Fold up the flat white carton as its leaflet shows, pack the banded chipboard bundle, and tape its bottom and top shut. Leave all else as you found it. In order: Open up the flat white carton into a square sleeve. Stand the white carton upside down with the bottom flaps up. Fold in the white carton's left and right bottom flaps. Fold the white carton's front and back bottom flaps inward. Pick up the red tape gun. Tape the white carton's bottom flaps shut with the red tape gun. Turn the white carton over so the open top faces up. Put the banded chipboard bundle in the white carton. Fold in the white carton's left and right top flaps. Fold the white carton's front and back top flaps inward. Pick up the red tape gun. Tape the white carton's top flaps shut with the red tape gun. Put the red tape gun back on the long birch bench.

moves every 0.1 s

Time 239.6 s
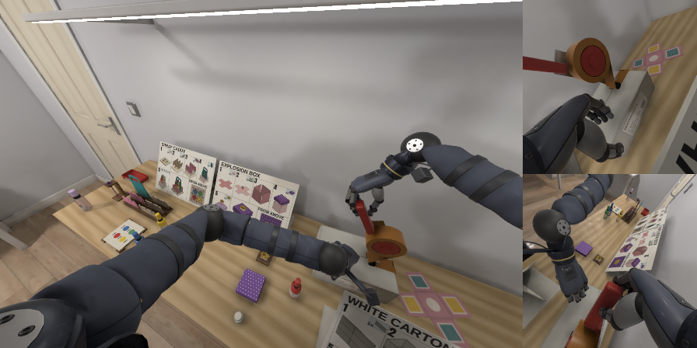C539 R577606335515596476409523535017t516529624i523562626m503560626r489550620l473555609e620560269 L565652312502600502418503442046t515487625i521426625m504425625r488422622l473426609e465596318

Lt500495500i500504500m500505500r500505500l500505500
Lt500495500i500504500m500505500r500505500l499505500
Lt500495500i500504500m500505500r500505500l500505500
Lt500495500i500504500m500505500r500505500l500505500
L501501501t500495500i500504500m500505500r500505500l500505500
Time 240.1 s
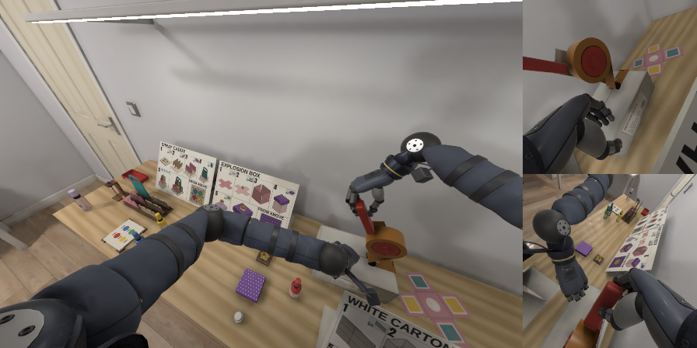C539 R577606335515596475409523535017t517529624i523562626m503560625r489550620l473555609e620560269 L565652312502600502418503442032t515479625i521432625m504433625r488430622l473434609e465596318

Lt500494500i500504500m500505500r500505500l500505500
Lt500494500i500504500m500505500r500506500l500505500
Lt500494500i500504500m500505500r500505500l500505500
Lt500494500i500504500m500505500r500506500l500505500
Lt500494500i500504500m500505500r500506500l500505500
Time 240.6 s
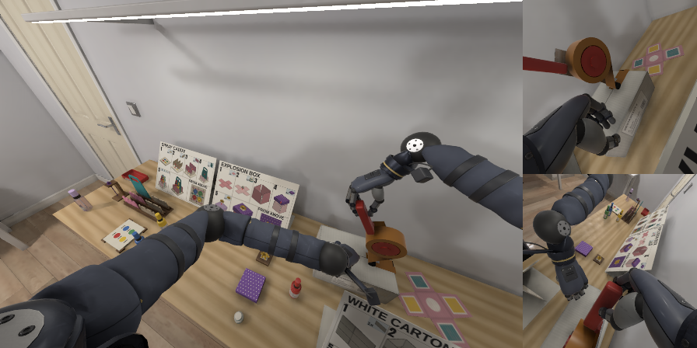C539 R577606335515596475409523535017t517529624i523562626m503560625r489550620l473555609e620560269 L565652312502600502418503442016t516471625i521438625m504441625r488439622l473442609e466596318

Lt499494500i500504500m500505500r500506500l500505500
R498501501t503536484i497478490 Lt499494500i500505500m500505500r500506500l500504500
R494501502 L501500500t500494500i500505500m500506500r500506500l500503500
R488501505 Lt500494500i500505500m500505500r500506500
R481500508 L501501499t500494500i500505500
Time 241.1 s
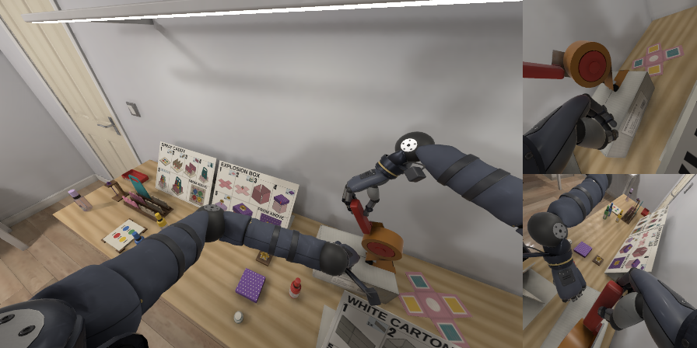C539 R573606337515596475409523535015t520529624i516562625m503557624r489550620l473555609e619560270 L565652312502600502418503442000t515462625i521446625m504449626r488448622l473447609e465596318

R477500509t500536484m501491495 L502501499
R476501509 L503501499t501490496i500505498m500503498
R477501509t497536485i504477491 L504501499t502478490i499511495m500506497
R477500508 L506501498t504467482i499518491m501509495
R477500508 L508501498t505466481i499520491m501509495
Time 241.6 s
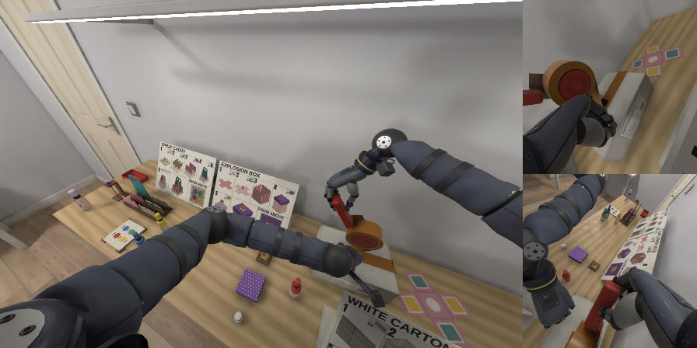C539 R560606342516596476409524535017t517529624i525561625m503560625r489550620l473555609e612561278 L568653311502600502418503442000t514454623i520447625m504451624r488449622l473447609e468597317

R477501509500500501500t498536484i496479491m502489495 L509502499
R477501509e487499511 L510503501t506470482i499521490
R477501509t503536485m502485493e486498512 L513504503t506472483i499521490
R478501509e487499511 L516505504t505474485i499520491m502508496e512508491
R478501508 L517507506t505474485e512511488
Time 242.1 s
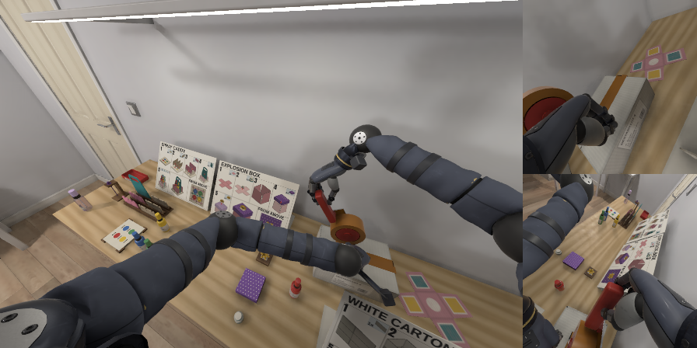C539 R548606346516595475409524534017t513529624i519561625m504562626r489550620l473555609e604559285 L575655312502600501418503442000t514451622i521446626m504451624r488449622l473447609e474598314

R479501508 L517510507t505473484i498520490m501508496
R482501507 L516511509i499522489m500508495
R488501505 L513513510
L511513511i499521490
L510513511t505472483i498521490
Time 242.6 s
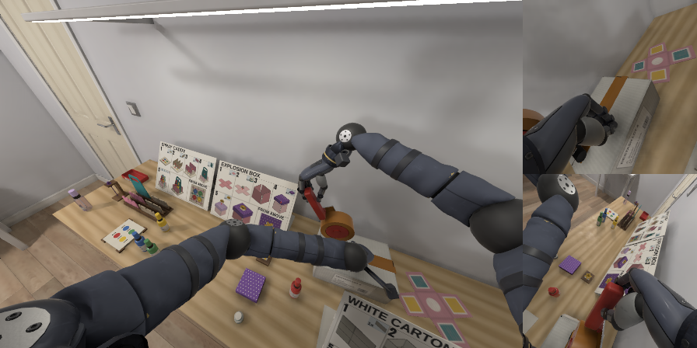C539 R541606349516595475409524534017t513529624i519561625m504562626r489550620l473555609e598559289 L582661318502600501418502442000t514451622i521447626m504452624r488449622l473447609e481600309

Rt505535485 L509514511
R500501500 L507513509
L504513508
L502514508t506472483
L501514507500500501500i498515492
